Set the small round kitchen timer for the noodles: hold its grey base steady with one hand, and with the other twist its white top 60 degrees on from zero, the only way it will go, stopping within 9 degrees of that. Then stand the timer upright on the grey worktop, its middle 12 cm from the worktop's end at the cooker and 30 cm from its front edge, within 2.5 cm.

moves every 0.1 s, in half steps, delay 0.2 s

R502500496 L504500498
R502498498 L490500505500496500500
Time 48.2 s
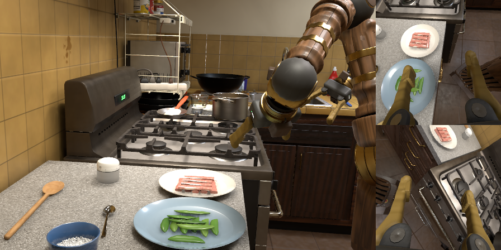C513 R603558556428561468440468574100e719531584 L540554453492565575597487522100e589483459

L472502519498490500500
L445504537496480502500
L423508555494470503500e484544588
L406510567494464503500e485554600
L395512576494460503500e486562604
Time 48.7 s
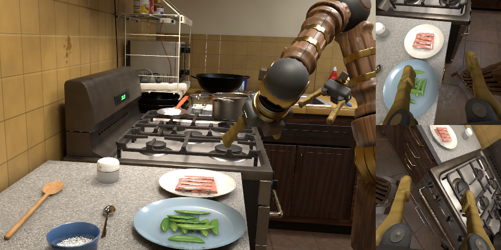C513 R603558556428561468440468574100e719531584 L535555457487567573595487529100e588484463

L391512580494458503500e489566601
L389510581496456502500e493570597
L389512581496456504500e494568587
L389512581494456505500e498550560
L389514581494456505500e497530536
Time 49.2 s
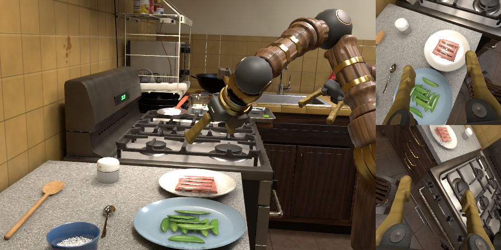C513 R603558557427561468440468574100e719531584 L512557473466570563583490555100e587493480

L389514581494456505500e490518517
L389518577494456505500e475518508
L388522575494456505500e459522508
L388530573494458505500e441532510
L390536569494458505500e427548519
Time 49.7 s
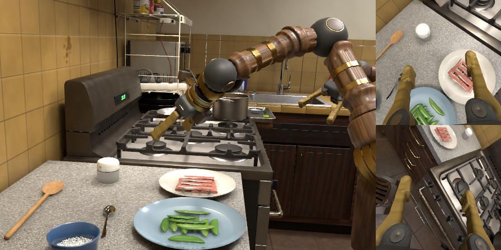C513 R603558557427561468440468574100e719531584 L488562490449572546563495578100e588498486

L397544558494460505500e423572535
L410550545496462504500
L429552531496472504500
L448548519498484504500
L467534509
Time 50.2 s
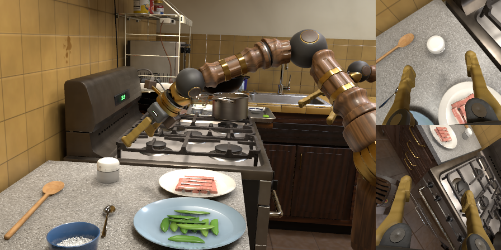C513 R603558557427561468440468574100e719531584 L467570503437573527538499592100e577505489

L484518501
hold
hold
hold
hold
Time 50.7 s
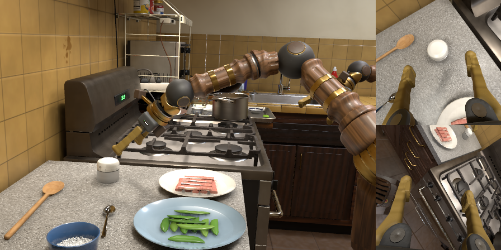C513 R603558557428561468440468574100e719531584 L461576506435572523534500594100e571512491

hold
L503496494
hold
hold
hold
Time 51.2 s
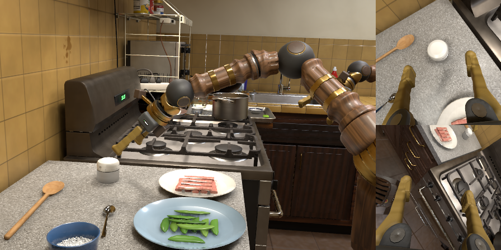C513 R603558557428561468440468574100e719531584 L460576506435572523534500594100e571512491

L502502496
L492514499
L478528504
L461548510
L449560513
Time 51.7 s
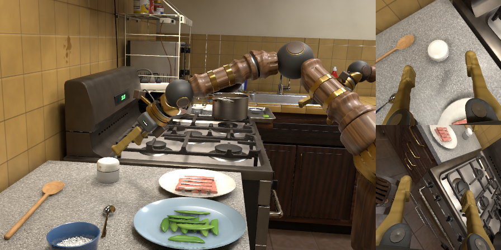C513 R603558557428561468440468574100e719531584 L460576506435572523534500594100e571512491

L449560513
L455552510
L469536507
L480526504
L490512499
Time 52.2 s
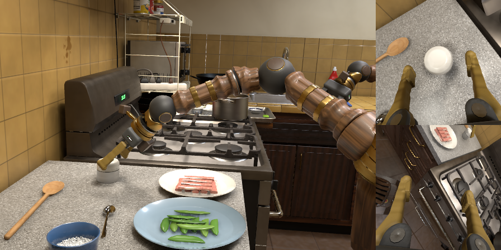C513 R603558557428561468440468574100e719531584 L449589509435572523534500594100e560522491

hold
hold
hold
L506498495502500500460
L506498495502500500460
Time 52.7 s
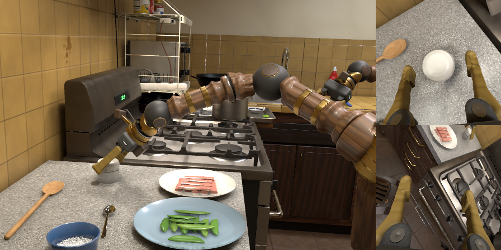C513 R603558557428561468440468574100e719531584 L447591510435572523534500594100e557526490

L505498493502500500460
L505498493500500500460
L503498494500500500460
L503498494500500500490
L503498494500500502490
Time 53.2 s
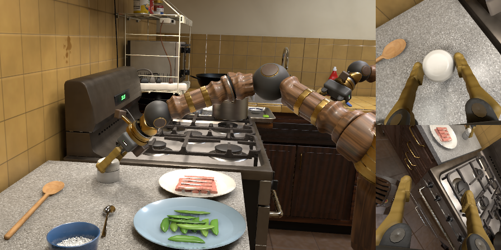C513 R603558557428561468440468574100e719531584 L447591510435572523534500594061e557526490

L503498494500500502490
R499500494 L505494493
R483504486496502504500 L509478493e495530511
R459510474491502507500 L517456492e501516512
R432520460483504512500 L538432494502510500500e519486506
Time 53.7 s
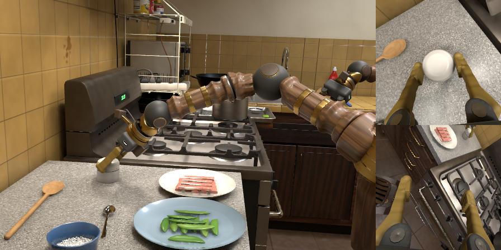C513 R602558556427561468440468574100e719531584 L447591510435572523534500594060e557526490

R411526448475504516500 L562422498502518500500e532458499
R394532438472506519500 L588426500502526500500e546440496
R387534430470506521500 L609436502500530500500e558438497
R383534427470506521500 L621450505500530500500
R382534423470506523500 L627462506500532500500
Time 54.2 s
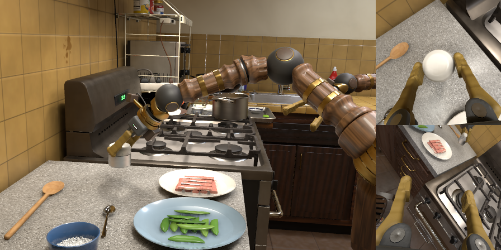C513 R588562549422550462444473579100e706531586 L455580510437572529541500591060e564516489

R382534423470506523500 L629470508500532500500e558440475
R382532423470506523500e347532476 L631474508500532498500e550434451
R382526425470506521500 L631476508500532498500e548440449
R380522425470508521500 L633478510500532498500e550452459
R381516429468508523500 L633478510500532500500e548458457
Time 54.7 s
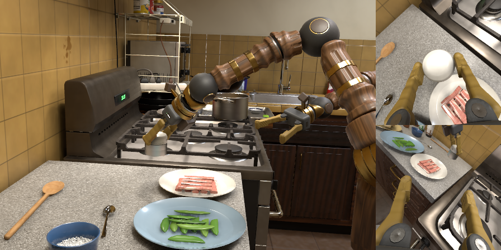C513 R560570534414527456451485586100e678526582 L483571512445572543562500579060e582498483

R379512429468508523500 L631480510500532500500e549466461
R381508431472506521500 L621482507502528498500
R385502432477506516500 L607484506500526498500
R398498439485504511500 L585486504500520498500e519490484
R415496446 L562490502500516500500e500490480
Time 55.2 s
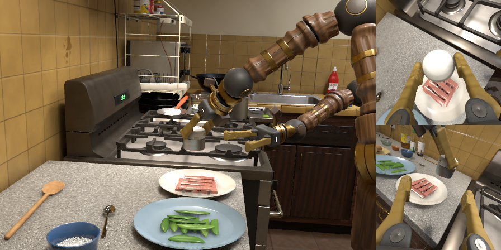C513 R534574521410505456456497590100e651541574 L509567515455572554577500564060e597486470

R438496458e445560449 L538494500e483496488
R457498468e460544460 L520496500e476504502
R478496480e473532472
hold
hold
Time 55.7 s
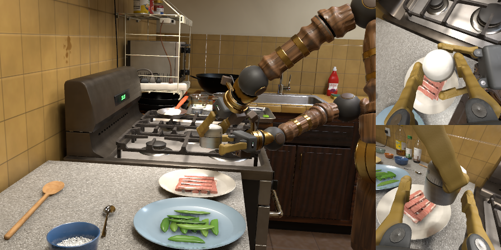C513 R517574513410500457457500590100e636552563 L519565516460572557582499557060e603482463

hold
hold
hold
R513494489
R515492487
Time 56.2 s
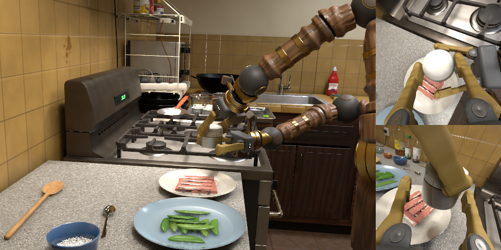C513 R516575513410500457457500590100e635553561 L519565516461572557582499557060e603482463

hold
hold
hold
R511494489500500500460
R511494489500500500460
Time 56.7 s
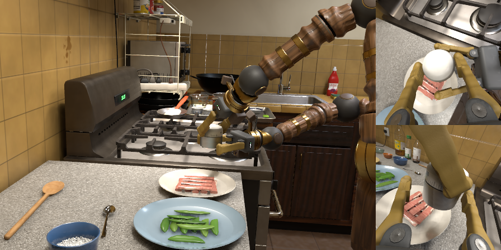C513 R516574513409500458458500591100e635552561 L519565516461572557582499557060e603482463

R511494489500500500460
R513496489500500500460
R515494485498498502460
R513496487500498502490
R513494487500500502490 L502498498500502500500
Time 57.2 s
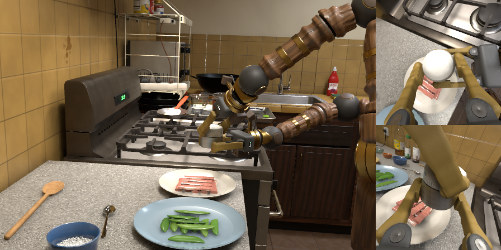C513 R516574513409500458458500591059e635552561 L519565515461572557582499557060e603482463

R513496487500500500490 L502498500502510500500
L502498498502520500500
L502498498502532500500
L502496500500540500500
L504496500500546500500
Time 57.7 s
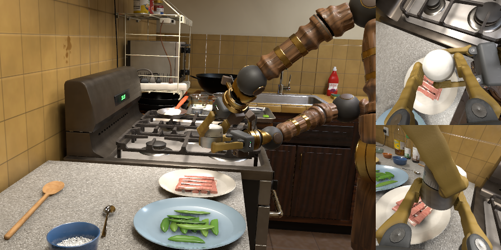C513 R516574513409500458458500591059e635552561 L519565515464572559585499552060e602482461

L504496500502548500500
L504498498502548500500
L504498498502548500500e418522508
L504498498502548500500
L504496500502548500500
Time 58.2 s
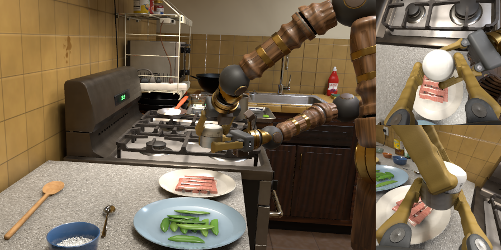C513 R516574513409501458458501591059e635552561 L519565516483572567597499525060e590481455

L504498500502548500500
L504496498502548500500
L504498498502548500500
L504496498502546500500
L504498498502544500500
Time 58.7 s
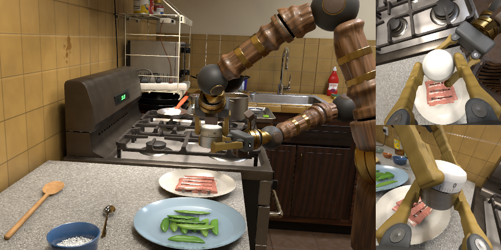C513 R515574513409501458458501591059e635552561 L519565516509572569599499488060e579484453

L504496498502540500500
L504498498500534500500
L504496498500526500500
L504496498500516500500
hold
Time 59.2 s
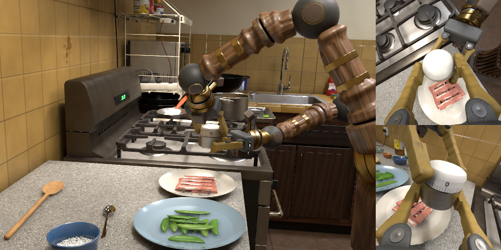C513 R515574513409501458458501591059e635552561 L519566515528572563592499460060e569488453

L504496498502504500500
hold
hold
hold
R515494487500498502540
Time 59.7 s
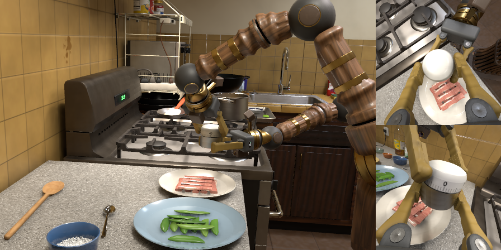C513 R516574513409501458458501591059e635552561 L519565515531572562589499455060e567489453

R515494487500498502540
R515494489500500502540
R513494491
hold
hold
R519494492 L492500497500496500500
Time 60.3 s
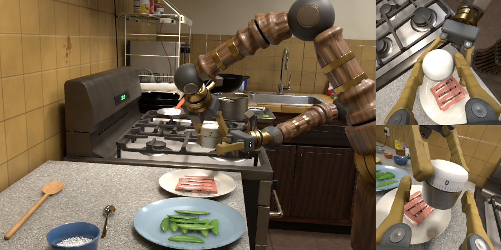C513 R516574513410500457457500590100e635552561 L519565516532572562589499455060e567489453

R534494499 L476500498500490500500
R553494509 L451504496500480500500
R572494519 L427504495500470500500
R583494524 L409506492500462500500e451544535
R585494524e555512555 L399508491500458502500
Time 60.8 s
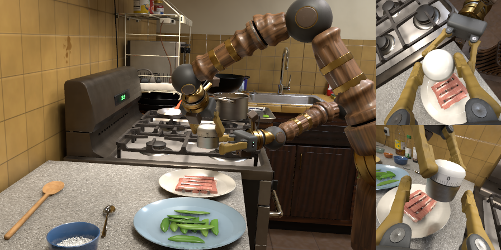C513 R518574514409500458458500591100e637550564 L517566515530572563591499458060e565490453

R574494519 L395512494500456502500
R562494514 L393516492500454502500
R545494506 L393522492500454500500
L395528490500454500500
L401538491500456502500
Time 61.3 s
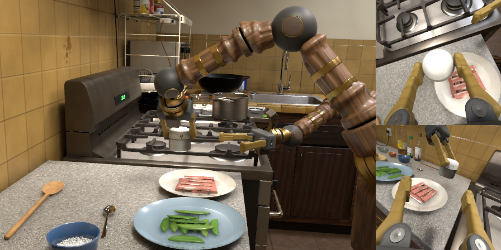C513 R534574521409500458458500591100e649546574 L495568515510572569599499487060e558496455

L407550491500456502500
L423562491500456502500
L443570493500458502500
L467570495500466502500
L487564495500476502500e473552535
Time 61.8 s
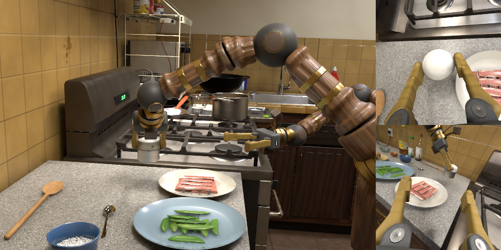C513 R536574522409500458458500591100e651545575 L475576514490572569599499515060e550504458

L497550494e477548530
L504534496
L504518496
hold
hold
